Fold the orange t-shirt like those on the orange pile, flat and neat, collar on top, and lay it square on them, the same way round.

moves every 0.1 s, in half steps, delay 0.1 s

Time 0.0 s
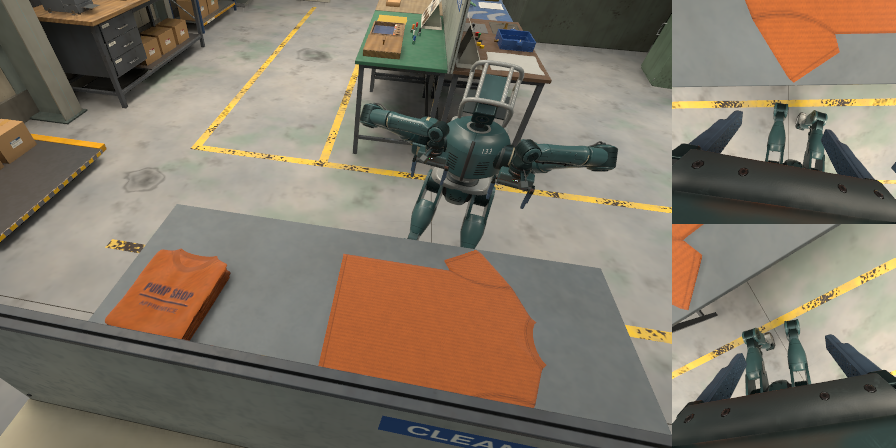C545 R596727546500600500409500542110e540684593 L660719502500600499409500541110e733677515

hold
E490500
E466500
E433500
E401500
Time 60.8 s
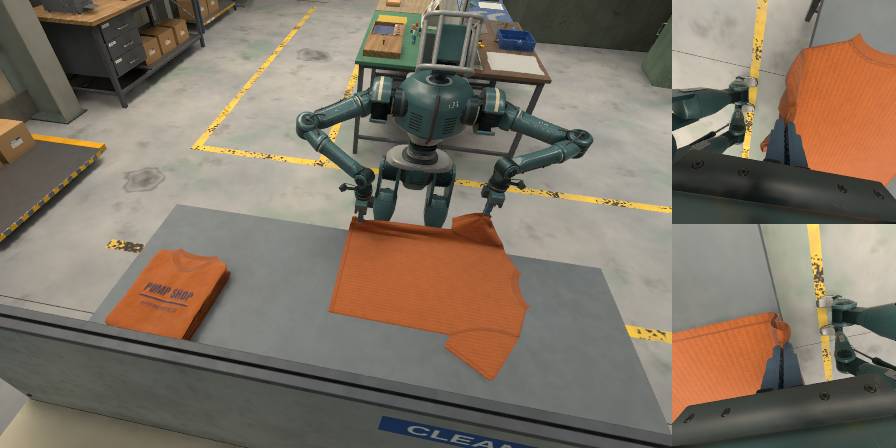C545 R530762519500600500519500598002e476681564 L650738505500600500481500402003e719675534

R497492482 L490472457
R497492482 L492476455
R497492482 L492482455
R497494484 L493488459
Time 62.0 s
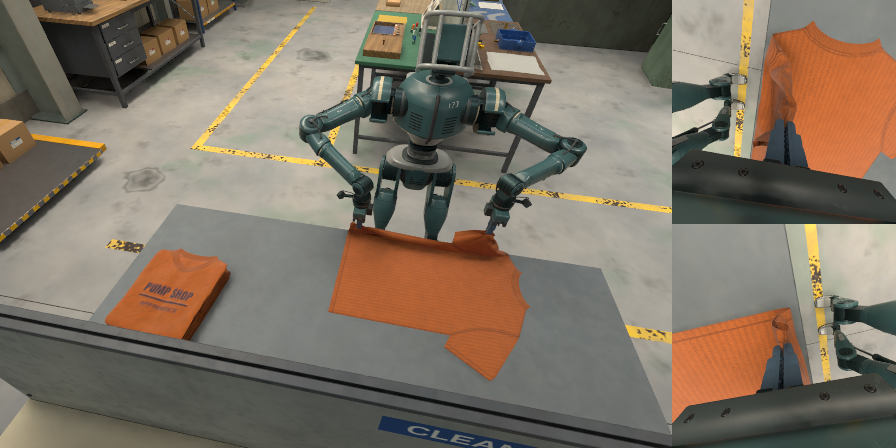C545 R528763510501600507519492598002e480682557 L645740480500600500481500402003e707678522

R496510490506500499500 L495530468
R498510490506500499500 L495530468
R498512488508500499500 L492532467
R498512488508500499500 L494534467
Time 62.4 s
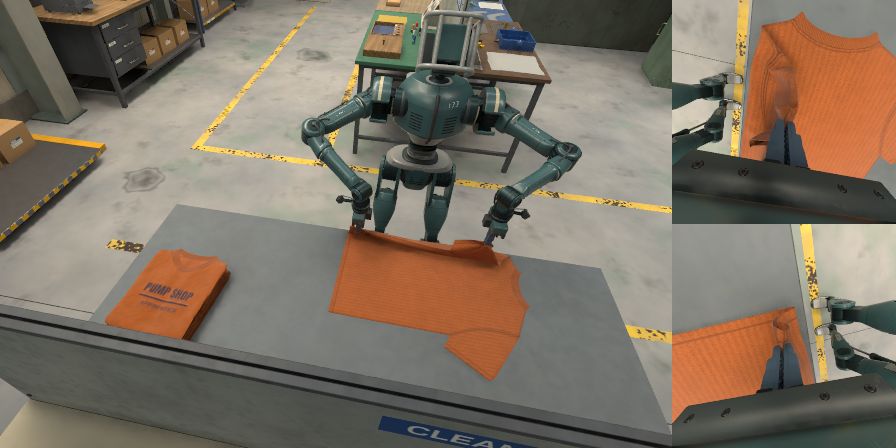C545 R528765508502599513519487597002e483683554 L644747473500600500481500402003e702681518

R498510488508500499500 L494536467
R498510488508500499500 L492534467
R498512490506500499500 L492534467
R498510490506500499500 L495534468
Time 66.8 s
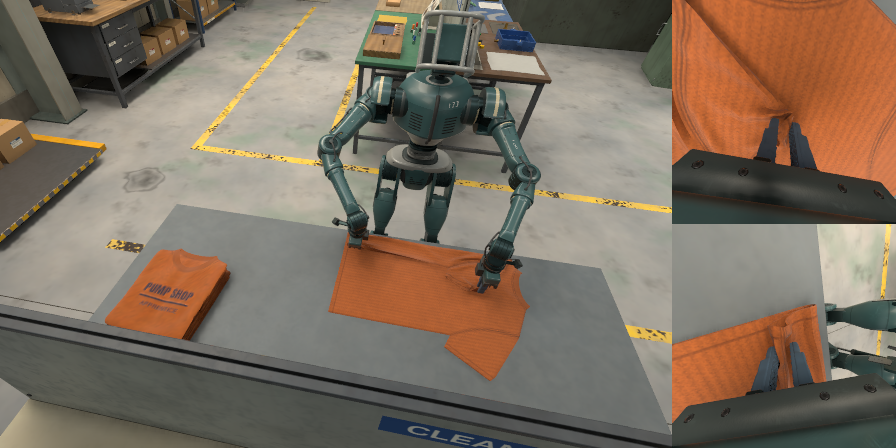C545 R526774499507593537518463591027e498692541 L638774445500600500482500402025e670695508

hold
hold
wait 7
R498502488492500501500 L498500488494502501500
R496502478484498503500 L496500478488502502500
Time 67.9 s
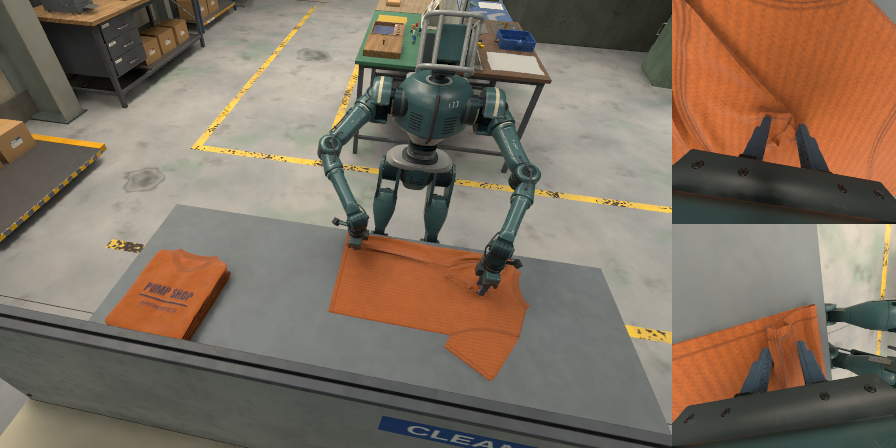C545 R526774498507593536518463591035e498692541 L638774444500600500482500402036e670695508

R496500474482498503500 L496502474488500502500
R496500474482500503500e492486501 L496502474488500502500
R494500475482500503500 L496500474488500502500
R493500473482500503500 L496498474488500502500
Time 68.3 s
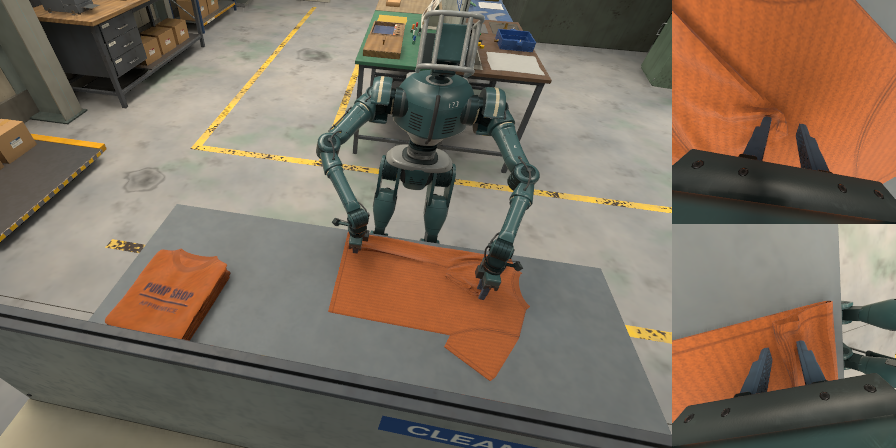C545 R525774493504597523518476596035e496689542 L637774439498600490481490402036e669696508

R493494471484500503500 L495492472488500502500
R491488471484500503500 L495486472490500502500
R489480470484500503500 L494478475490500502500
R489474471486500502500 L495472481492500501500
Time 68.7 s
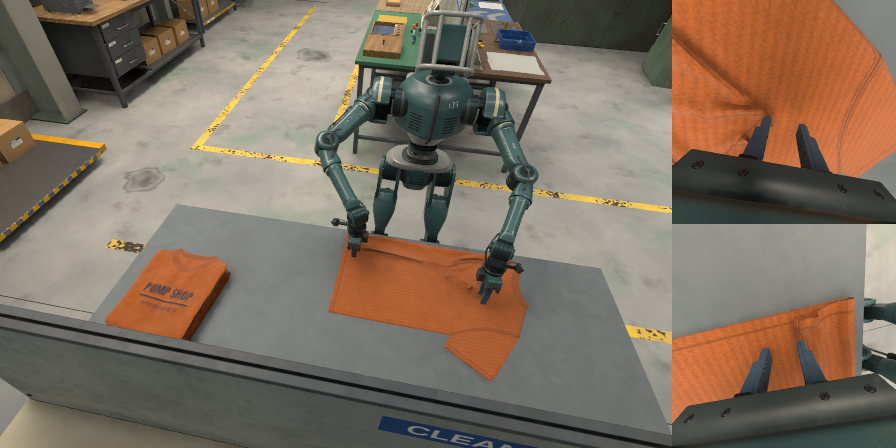C545 R523772486501599511518489598035e494687543 L636772433497598482481482403036e668695507

R492470475488500502500 L500466486
R493466481492500501500 L499464492500500500500
R491458483496500501500 L499462496502500500500
R489452486496500501500 L500456498504500499500
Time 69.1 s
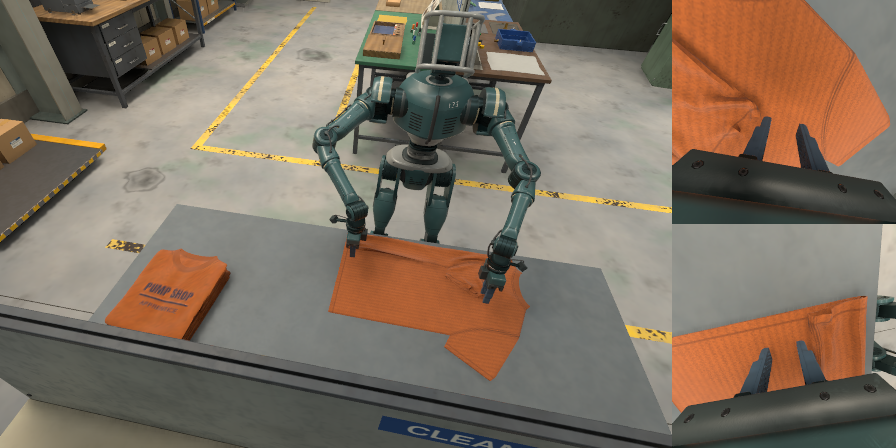C545 R521765481500600503518497598035e493683543 L636764430496598480481480404036e669691506

R492446487496500501500 L500452500
R492446491496500501500 L500450500502500500500
R495466495 L502470500502500500500
L500490500
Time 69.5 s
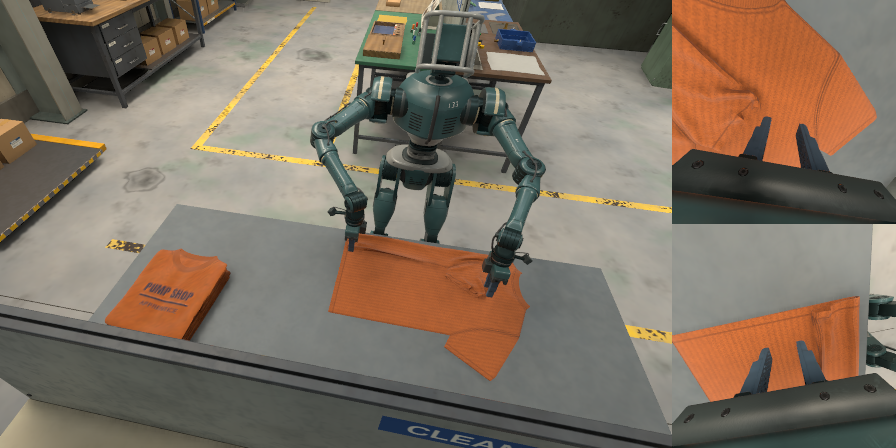C545 R519754479500600500518500598035e490679544 L636754430497598482482482403036e671686506

hold
hold
hold
R500498500
Re498502500 Le500498498
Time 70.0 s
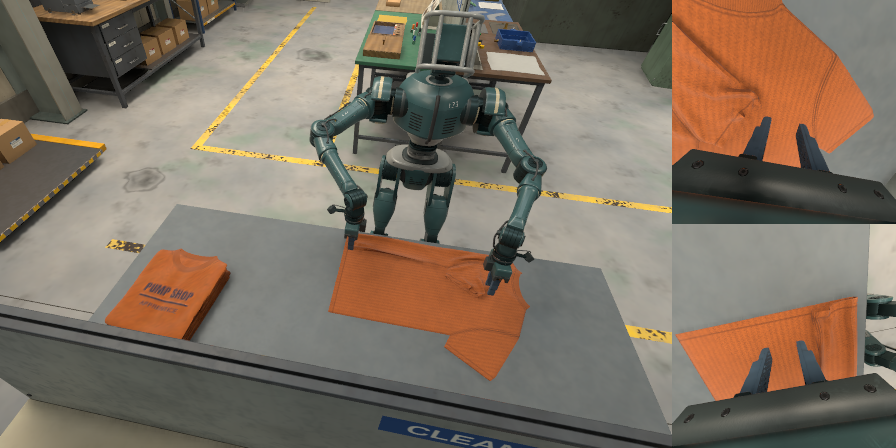C545 R519753479500600500518500598035e491679544 L636754430497598482481482403036e670686506

Re498506500 L498500500e502502498
Re496512503 Le506510497
Re496516503 Le508514497
Re496518503 L502498500e508516499
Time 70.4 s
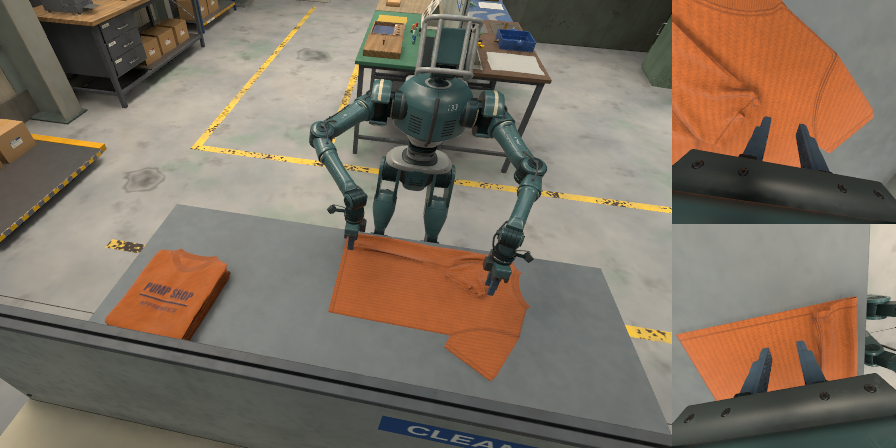C545 R519753479500600500518500598035e490681545 L636754430497598483481482403036e671688505

Re496516503 Le506516497
Re496518503 Le506518497
Re496520503 Le506520497
Re496522503 Le506520497
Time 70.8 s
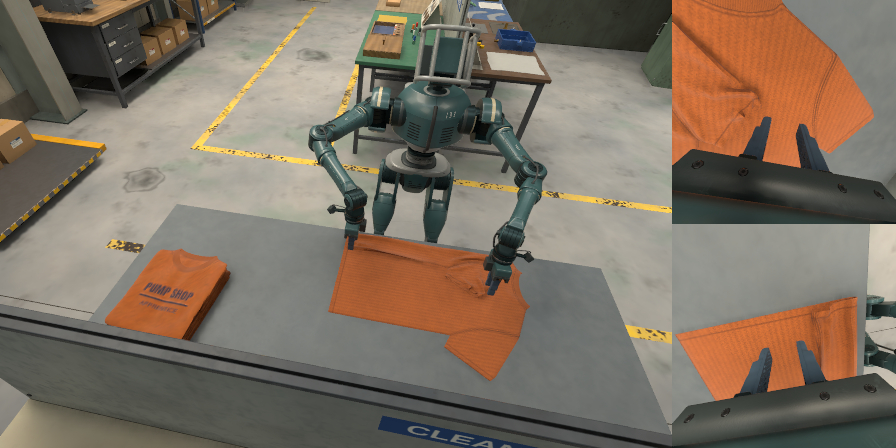C545 R519753479500600500518500598035e489685545 L636754430497598482481482403036e673692505

Re498524502 Le504522497
Re500524502 Le502522498
R500500498e500518500 L500500500e502516498
Re500518500 Le502518498
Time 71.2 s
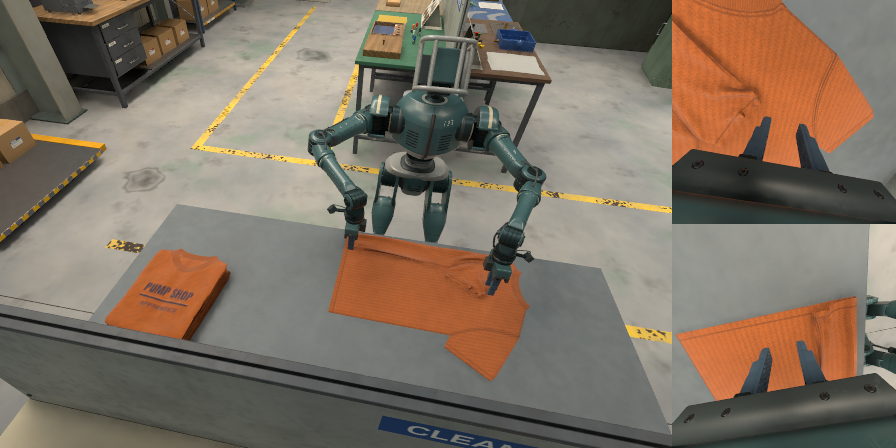C545 R519753479500600500518500598035e488690546 L636754430497598482481482403036e674696505

Re500522500 Le500518498
R500500500e500514502 L500502500e500512500
Re500508500 L500502500e499510496
hold
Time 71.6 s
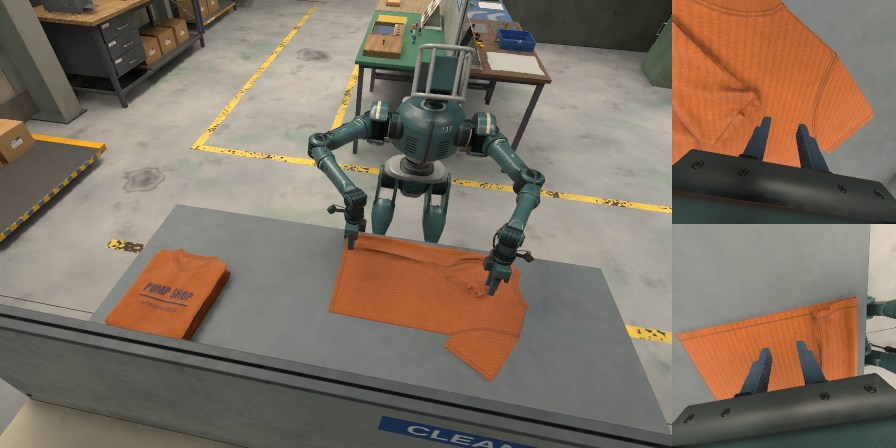C545 R519754479500600500518500598035e488694546 L636754430497598483481482403036e674700505

hold
hold
hold
hold
hold
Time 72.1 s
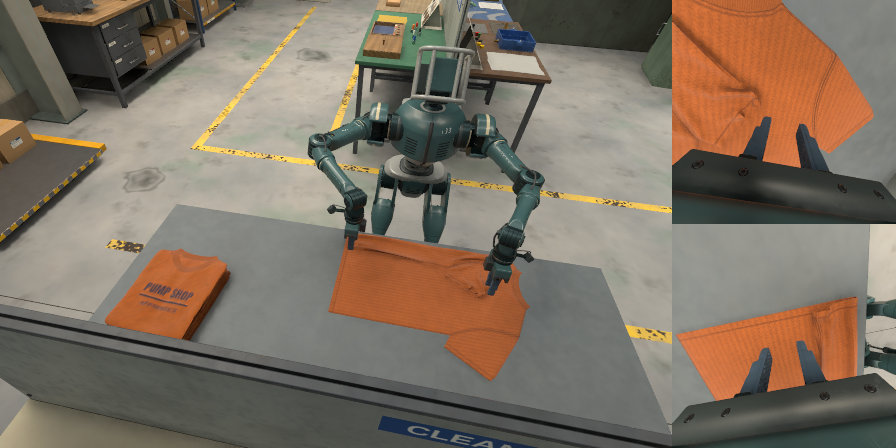C545 R519753479500600500518500598035e488694546 L636754430497598482481482403036e674699505

B503500499
B511500497
B524500493
B538499488
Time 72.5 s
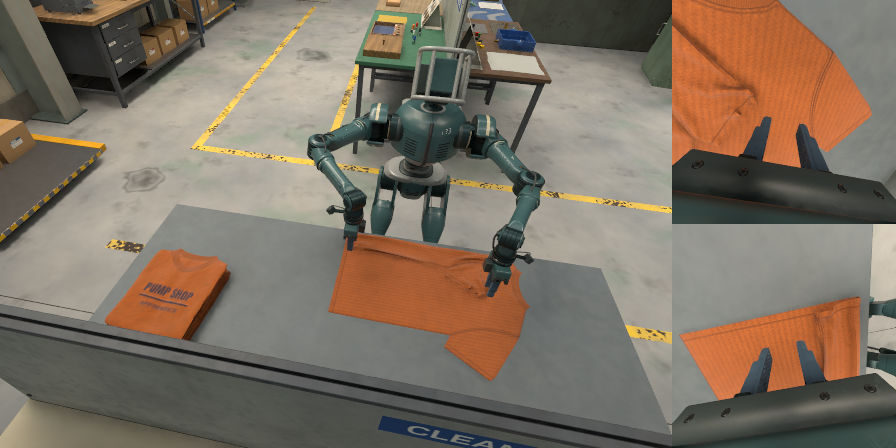C545 R517753475500600500519500598035e487694542 L633753425496598482480482404036e672700499

B548499485
B555499483
B559499482
B559499482
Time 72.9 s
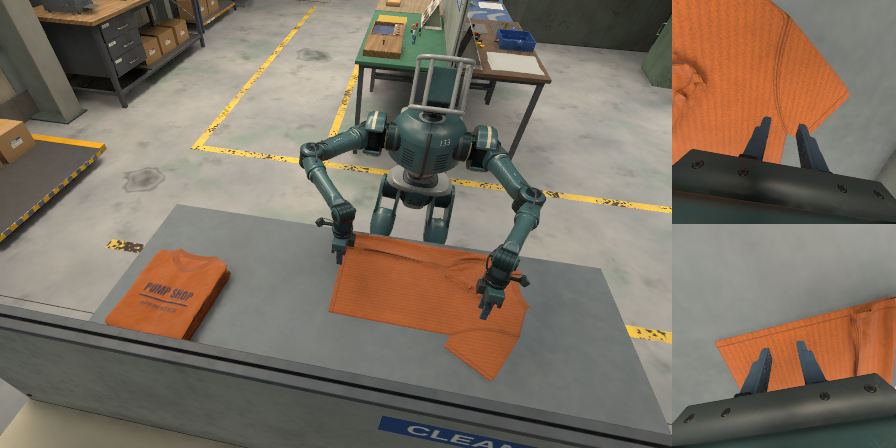C545 R506753456500600500524500597035e479694525 L619754400496598483476482405036e662700472

B555499483
B549499484
B539499487
B526499492
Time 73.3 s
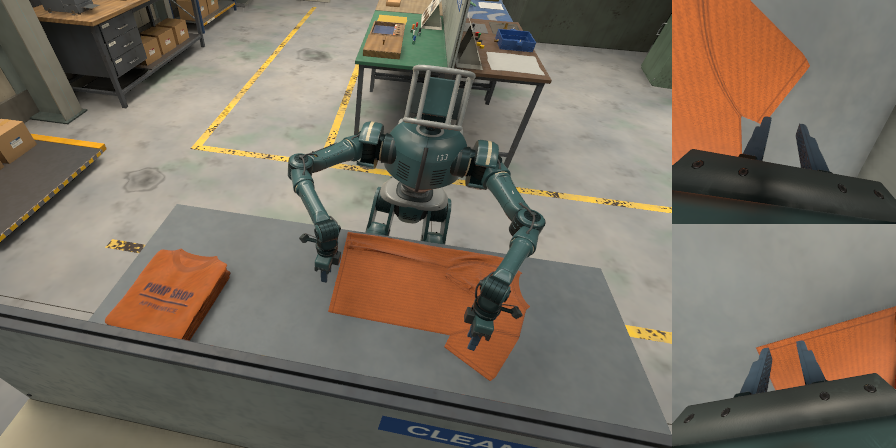C545 R494754439500600500529500596035e471694509 L605754377495598483471482406036e651700448

B512500497
hold
hold
hold
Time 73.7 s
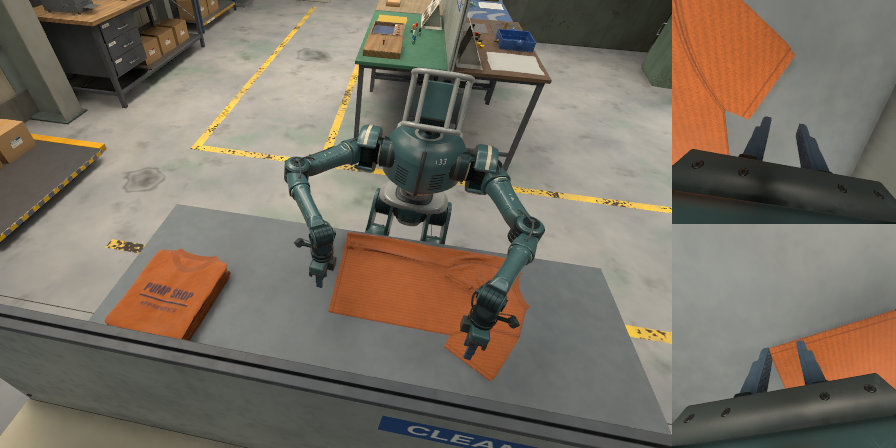C545 R493753437500600500529500596035e470694507 L603754375495598483470482406036e650700445

hold
hold
hold
R509514489500496500500 L519514494503508495500
R517528480500494500500 L536526489505516488500
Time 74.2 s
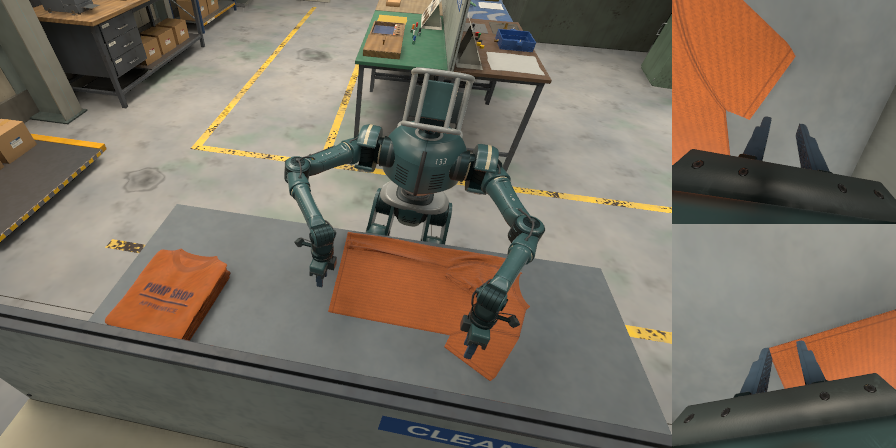C545 R493754436500600500529500596035e471694506 L603754375495598483469482406036e649700445

R520532477500494500500 L542532487507518488500
R518530478500492500500 L539530491507518488500
R519526480500492500500 L535528492506518486500
R518526482500492500500 L535528490506518486500
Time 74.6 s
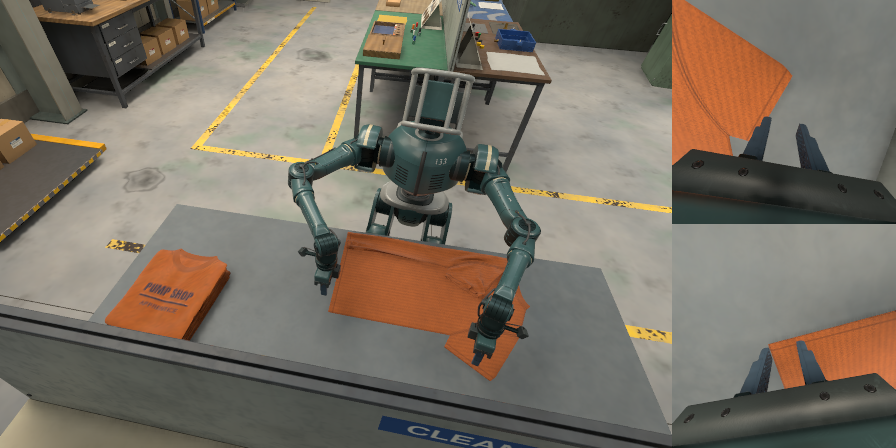C545 R497760431500600500523500597035e475697501 L612761372503599488456491411036e645702444

R516526483500494500500 L531526491507518488500
R514526483498494501500 L527524494505518488500
R512524486 L523522493502516491500
R511522486500498500500 L521524492501514498500
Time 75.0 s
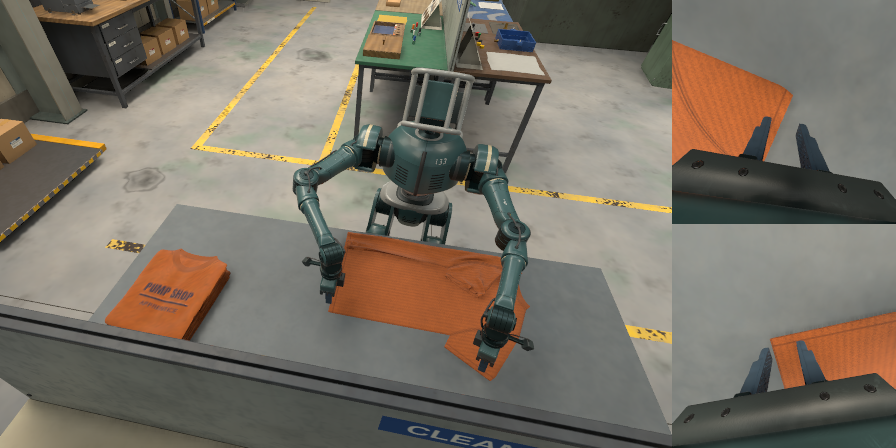C545 R501766427500600500519500598035e479700497 L619767370511599492443499418036e640705445

R511522486 L519522492500512500500
R511522488 L515520494500512500500
R509520489 L513520494500512500500
R508518491 L509518495500510500500
